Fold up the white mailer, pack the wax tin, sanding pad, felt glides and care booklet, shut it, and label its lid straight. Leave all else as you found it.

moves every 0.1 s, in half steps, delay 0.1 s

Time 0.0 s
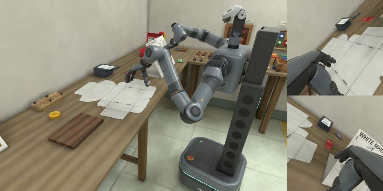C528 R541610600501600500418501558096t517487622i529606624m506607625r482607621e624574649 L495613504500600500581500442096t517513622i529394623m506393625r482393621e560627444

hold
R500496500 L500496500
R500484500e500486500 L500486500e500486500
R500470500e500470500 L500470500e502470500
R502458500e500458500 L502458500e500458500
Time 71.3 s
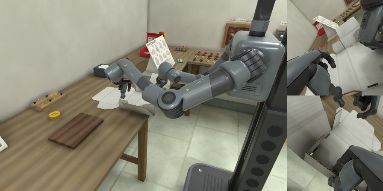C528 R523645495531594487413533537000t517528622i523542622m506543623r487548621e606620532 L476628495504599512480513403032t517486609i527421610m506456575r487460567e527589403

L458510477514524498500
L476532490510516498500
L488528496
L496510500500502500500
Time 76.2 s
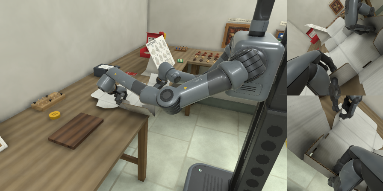C528 R523645495531594487413533536000t517528622i523542622m506543622r487548621e606620532 L471639492498599517460515410000t517465607i524449610m506456565r487459558e528591408

L552486491496496534500e523516418
L556494487506498534500e535522416
Rt504529488i499486492 L554502483512500534500
L548510485514502532500
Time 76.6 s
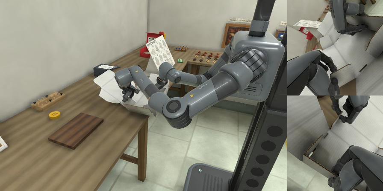C528 R524645495531594487413533536000t517527622i523541622m506543622r487548621e606620533 L480635490472595511462500407000t516465607i524449610m506455564r487458557e533594392

L540516489514502532500
L532520490514502532500
L528522490514502532500
L524524492514502534500
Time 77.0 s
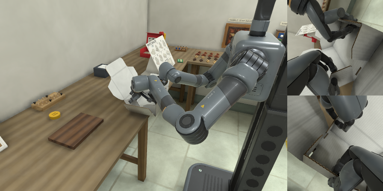C528 R524645495531594487413533536000t517527621i523541622m506543622r487548621e606620533 L487636487448583521463501407000t516465607i524449610m506455564r487458557e543600379

L520526494514502534500
L518528496512502534500
L514530496512502534500
L510534496512502534500
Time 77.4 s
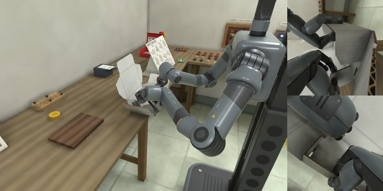C528 R524645495531594487413533536000t517528621i523541622m506543622r487548621e606620533 L490637486431566529462501407000t516465607i524450610m506455564r487458557e556607373

L506536496512500534500
L504532498510500526500
hold
hold
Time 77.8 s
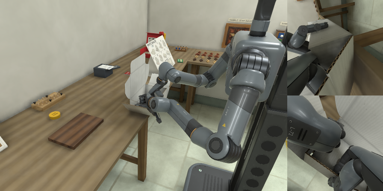C528 R523645495531594487413533537000t517528621i523542622m506543622r487548621e606620532 L493640486416541536462502408000t516465607i524450609m506455564r487458557e570615373

hold
L494526498t505485494r500499500
L496530498
Lt504485493i499514490
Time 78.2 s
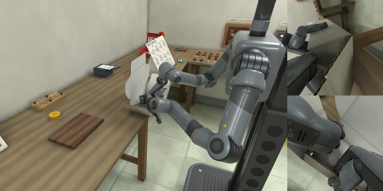C528 R523645495530594487413533537000t517528621i523542622m506543622r487548621e606620532 L493640486416541536461502408000t516465607i524450609m506455564r487458557e570615373

L494530498
hold
Rt504528489m500489492
Rt503522493i499488494m500491494
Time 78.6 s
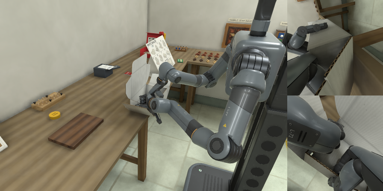C528 R523645495530594487413533537000t517528621i523542622m506543622r487548621e606620532 L493640486417542536461502408000t516465607i524450609m506455564r486457557e570615373

Rt501508498i500496498m500497498
R498498502t500499500i500501500m500501500r500501500
R498496502t500499500m500502500r500502500
R498496502t500499500i500502501m500502500r500503500
R498494502t500499500i500503501m500502500r500503500
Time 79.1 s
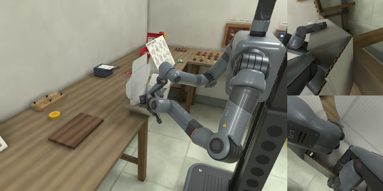C528 R523645495531594487413534537002t518526622i523543622m506545622r487549621e606620532 L493640486417542536461502408000t516465607i524450609m506455564r486457557e570615373

R498490502t500495500i501510502m500508501r499507500
R498482500500498502500t499489501i502525501m500520502r498517501
R500474500502498508500t499485501i503536497m500524502r498520501
R506462500506496516500t499483501i503532498m500524501r498520500
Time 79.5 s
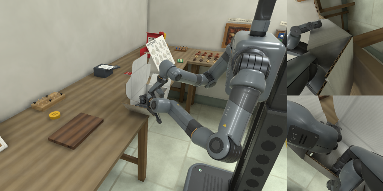C528 R524641495530595487413532536022t517519622i524557626m506558624r486561621e606620532 L493640486417542536461502408000t516465607i524450609m506455564r486457557e570615373

R510450500510494522500t500490501i502517500m500517501
R510440502512494528500t500496501i500504502m500510500r499510499
R508436504514492532500t500502500
R500440508514492532500t500504500
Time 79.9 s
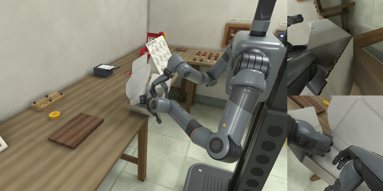C528 R526629496511599495407512534057t517507624i527581624m506579625r485578621e608620536 L493640486417542536461502408000t516465607i524450609m506455564r486457557e570615373

R488448514512492532500t500505500r500501500
R472458518510492534500t500505500
R462468522510492536500e514486540
R458472525512492534500
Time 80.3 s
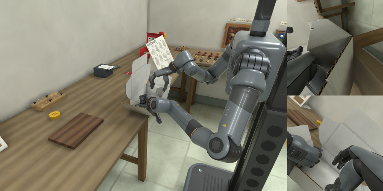C528 R522618499485599504405484528051t517512623i527580624m506580624r484580621e611618542 L493640486417542536461502408000t516465607i524450609m506455564r486457557e570615373

R456474527510492534500
R452480527508492530500
R448486529508494526500
R444492531506494520500
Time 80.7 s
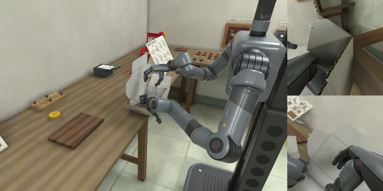C528 R512612505461592509411460521050t517513623i527580624m506580624r484580621e614615550 L493640486417542536461502408000t516465607i524450609m506455564r486457557e570615373

R440498533504496514500
R434502535502498508500
R430506535500500504500e470482508
R428508537m500502500
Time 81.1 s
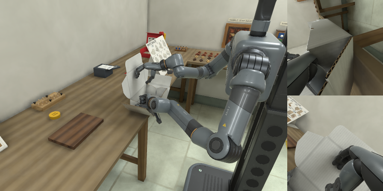C528 R498611511452587510414451517049t517513623i527580624m506578624r484580621e612613552 L493640486417542536461502408000t516465607i524450609m506455564r486457557e570615373

R438508535
R492500516
R550492499m500502501r500503501
R574490495500496498500e554506521
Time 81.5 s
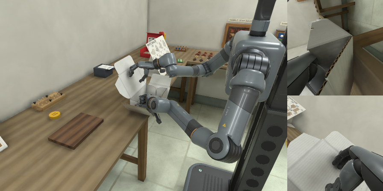C528 R493611516452587510415451518050t517513623i527580624m506580624r485579621e607610553 L493640486417542536461502408000t515465607i524450609m506455564r486457557e570615373

R574492501500492496500r500502500e556498529
R564496513500488492500e558488539
R556502525500482488500m500499499r500499500
R550506539502474484500r500499500
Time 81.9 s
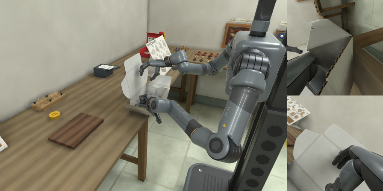C528 R508609518454589507412454511051t517513623i527580624m506581625r484581621e619610559 L493640486417542536461502408000t515465607i524450609m506455564r486457557e569615373

R545508547502468482500m500499500
R543508551502468480500
R541510551502468480500
R539510550502468482500
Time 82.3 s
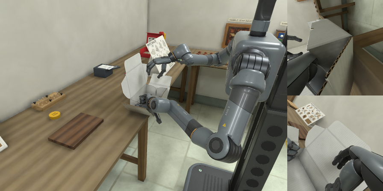C528 R518610526463593500407464492050t517513623i527580624m506580625r484580621e633598572 L493640486417542536461502408000t515465607i524450609m506455564r486457557e569615373

R539510550500468482500
R537510550500470484500
R535510552498470488500
R533510554496470492500
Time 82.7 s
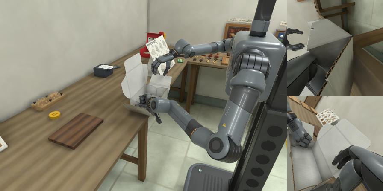C528 R529612538476597494409476466050t517513623i527580624m506580625r484580621e644577582 L493640486417542536461502408000t515465607i524450609m506455564r486457557e569615373

R531510556494470498500
R525510558492470504500
R521510558490470508500
R519510560488470512500
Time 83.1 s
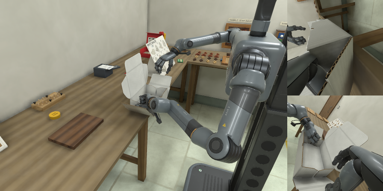C528 R536614551477596485419473448050t517513623i527580624m506580625r484580621e651560583 L493640486417543536461502408000t515465607i524450609m506455564r486457557e569615373

R519510560486472516500
R519514558484474518500
R517522554484478518500
R517534548482486520500
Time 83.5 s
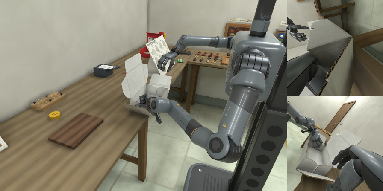C528 R540615564469590470435457437050t517513623i527580624m506580625r484580621e654571581 L493640486417543536461502408000t515465607i524450609m506455564r486457557e569615373

R517544540480494520500
R518550534478500522500
R518556526476504522500e500562470
R508556512478504520500
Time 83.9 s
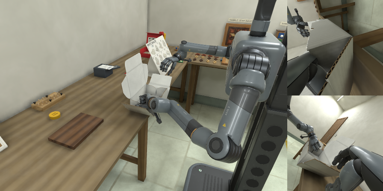C528 R544624572456578455446437444050t517513623i527580624m506580625r484580621e655587575 L493640486417543536461502408000t515465607i524450609m506455564r486457557e570615373

R498554496484504516500
R488552478488502512500
R482548468492500508500
R486528478496500504500
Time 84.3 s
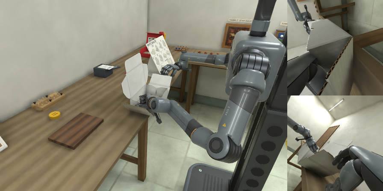C528 R544635569446566448453425453050t517513623i527580624m506580625r484580621e653599569 L493640486417543536461502408000t515465607i524450609m506455564r486457557e569615373

R492510494498500500500
R496502500
hold
R494500498
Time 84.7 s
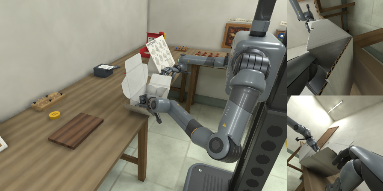C528 R543637567446565447454424455050t517513623i527580624m506580625r484580621e651602567 L493640486417543536461502408000t515465607i524450609m506455564r486457557e570615373

R482488480502496504500
R471476458506492510500e492500502
R463474448508490512500e486502502
R461476448508488514500e480508500
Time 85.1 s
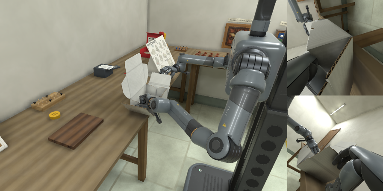C528 R540634563445564446458423452050t517513623i527580624m506580625r484580621e651602567 L493640486417543536461502408000t515465607i524450609m506455564r486457557e570615373

R461478450508486516500e472510498
R459482447510486516500
R459486445510486514500
R463492448510486514500
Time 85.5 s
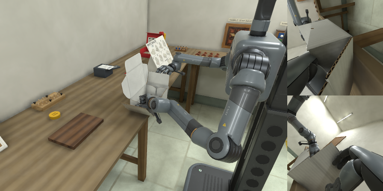C528 R531628549443560445474423442050t517513623i527580624m506580625r484580621e645604567 L493640486417543536461502408000t515465607i524450609m506455564r486457557e570615373

R474496468506490508500
R488500490502496502500
hold
hold
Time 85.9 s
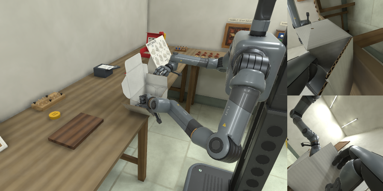C528 R527627543443559444482424438049t517513623i526579624m506580625r484580621e640605566 L493640486417543536461502408000t515465607i524450609m506455564r486457557e570615373

Ri500502501
hold
R496504500
hold
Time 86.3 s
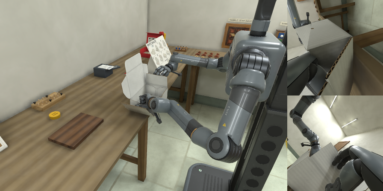C528 R528627543443559444482424438049t517513623i526579625m506580625r484580621e640605566 L493640486417543536461502408000t515465607i524450609m506455564r486457557e570615373

Ri500502500
hold
hold
R478510476510496510500
R463516454520492518500i500502499e474510494
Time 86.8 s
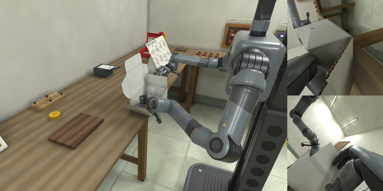C528 R528627543443559443482424438050t517513623i527580625m506580625r484580621e640605566 L493640486417543536461502408000t515465607i524450609m506455564r486457557e570615373

R463520450526494514500e480504498
R470520460530500508500e494496504
R480518474532506502500e506486512
R486514486534510498500
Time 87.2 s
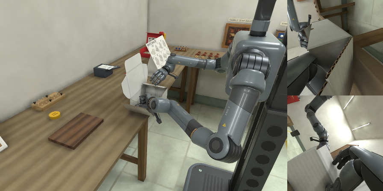C528 R521631534438563454492437423051t517513623i527581624m506580625r484580621e636606565 L493640486417543536461502408000t515465607i524450609m506455564r486457557e570615373

R488514490534512498500
R486514490534512498500i500499501
R486516492534514498500i500498501
R486518494532514500500t500502501i500497501
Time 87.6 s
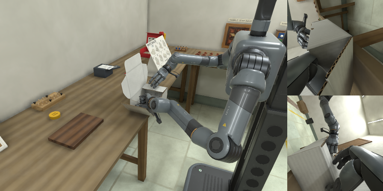C528 R520633533435572474486455412053t517512623i527583624m506580625r484580621e639601569 L493640486417543536461502408000t515465607i524450609m506455564r486457557e569615373

R486518496532516502500t500506500i500497500m500498500r500495500
R486518496532516502500t501508500i500496500
R484518496532516500500m500498499
R482520496530518500500
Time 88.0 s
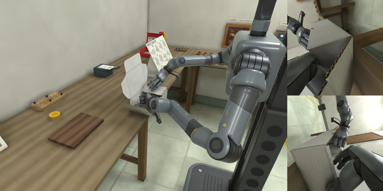C528 R518636532433574503475480405050t517513624i527582625m506578625r485576621e640596573 L493640486417542536461502408000t515465607i524450609m506455564r486457557e570615373

R480522496528522500500t500507499
R480524496526522500500t500509499i500497499m500499500
R484518498516514500500
Rt501507500i500499500m500500501
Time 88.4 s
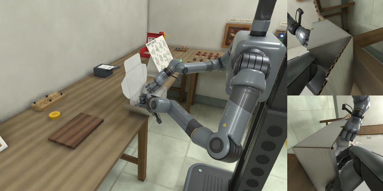C528 R515638532434571527461499408049t516512623i526579624m506577624r485576621e638604567 L493640486417542536462502408000t515465607i524450609m506455564r486457557e570615373

R492510500t502505500i500501500m500501500
Rt502504500i500502500
Rt502508500i500500501 Lt505482491i499516487
R494514500502502498500t502517498i500495500m500497499 Lt506477486i498521481
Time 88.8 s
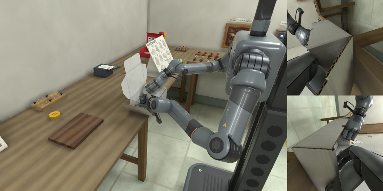C528 R515639532435570528460500408051t516512623i527580624m506578624r485576621e638606566 L493640486417542535462502408000t515465607i524450609m506455564r486457557e570615373

R494518502502504498500t502518498i500493500 Lt506476486
R496520504502504496500t502520498i499492499m500495500r500498500 Lt506475485i498522480
R496520504502502496500t504521497i499491499m500496500r500497500
R496518504502502498500t505521497i499491499m500496500r500496500
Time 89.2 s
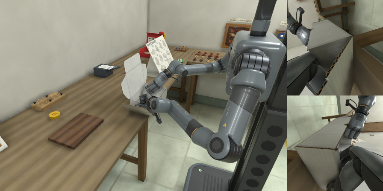C528 R515640533436570531458502409043t515516623i526578625m506574623r485575621e638607564 L493640486417542535462502408000t515465607i524450609m506455564r486457557e570615373

R496516504500504498500t505521496i499491498m500496499r500496500
R496514502t505522495i499491498m500495499r500496500
R498512502t505522495i499491498m500495499
R498510504498498498500t505522495i499492499m500496500r500498500
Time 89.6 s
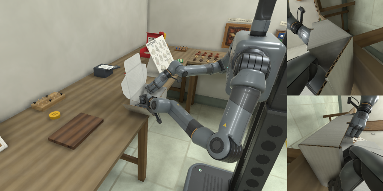C528 R515641535437570533456503410031t515522623i526571624m506569623r485570621e639607564 L493640486417542535462502408000t515465607i524450609m506455564r486457557e570615373

R500508502496496498500t506522495i499492499m500496500r500497500
R500508502494494500500t506522494i499491499m500496500r500497500
R500506502492494500500t506523494i499490498m500496500r500496500
R500506502490492502500t505523492i499490497m500495499r500496500
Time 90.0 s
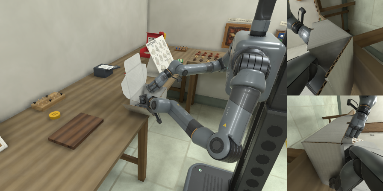C528 R516641536435570530459501409018t515530622i525565623m506563623r486567621e640605566 L493640486417542536462502408000t515465607i524450609m506455564r486457557e570615373

R500504502490490502500t505524492i499490497m500495499r500496500
R502502502490490502500t506524491i499490497m500495499r500496500
R498500502490490502500t506523492m500496499 L492528498
R480498500492492502500t505523491i499492498m500495499r500497500 L476528498
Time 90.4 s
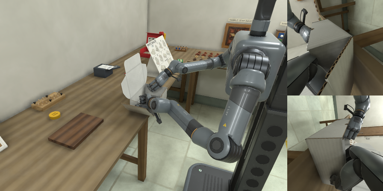C528 R517641538432570523464496407007t516536621i525559622m506559622r486562621e641599571 L493640486417542536462502408000t515465607i524450609m506455564r486457557e570615373

R460498500494494502500t505523490i499492497m500494498r500497500 L458528499
R448498499494496502500t504524490i499490497m500492498r500497500 L446528499
R446498501496496500500t505526489i499489496m500491497r500497500 L444528501
R448498501496496500500t505527488i499488496m500491496r500494498 L448528501
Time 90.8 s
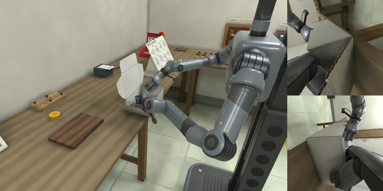C528 R509641538430570516469491405004t516538621i525558623m506558623r486559621e635597573 L486640486417542536462503408000t515465607i524450609m506455564r486457557e565613374

R452496499496496502500t505529486i499486495m500489495 L452528499
R468498498r500494497 L466528500
R484500498t505531485m500489495
Rt506532484i499486494 L492528498
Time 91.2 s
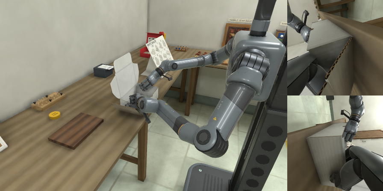C528 R503640539430570514471490405003t516538622i524557623m506557623r486558621e627596573 L479640486417542535462503408000t515465607i524450609m506455564r486457557e558610375

hold
R492500498498500500500t506533483i499485494m500488494
hold
R494498498t506534481i499484493m500487493 L492530498
